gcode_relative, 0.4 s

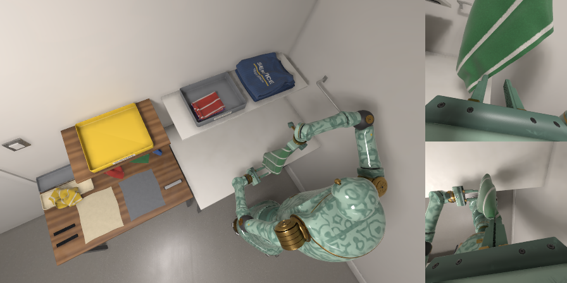R 366 -63 1257, -8 -15 -98, 17 -98 14, 2. L 365 4 916, -2 -100 -5, -100 2 0, 35. Base. Camera 210 603 2344, 32 -24 -92, -45 -89 7

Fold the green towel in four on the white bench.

T1 G91 G1 X0.0 Y0.0 Z0.0 A0.0 B0.0 C0.0 S2.9
